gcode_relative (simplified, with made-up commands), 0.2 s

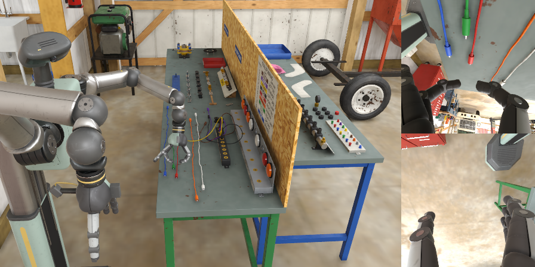R 340 -592 435, 0 0 -100, 0 100 0, 126, tips 0 -75 145, 23 74 147, 0 74 147, -23 74 147. L 508 208 77, -9 -48 -87, 100 -1 -9, 25, tips 0 23 129, 23 -103 129, 0 -20 131, -23 -102 129. Base. Camera 537 -1236 1057, 5 87 -49, 100 -6 0

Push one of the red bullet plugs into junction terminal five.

T2 G91 G1 X-0.2 Y-0.6 Z-10.5 A0.0 B0.0 C0.0 S25.2
